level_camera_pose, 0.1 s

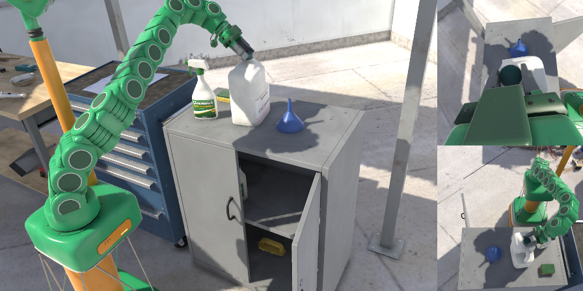R 60 508 1473, 64 70 -30, -42 0 -91, 46. Camera 1693, -6 53 85, 99 11 0
R515627618564570470458500409046

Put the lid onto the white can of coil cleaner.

R516629618561571464450500414036
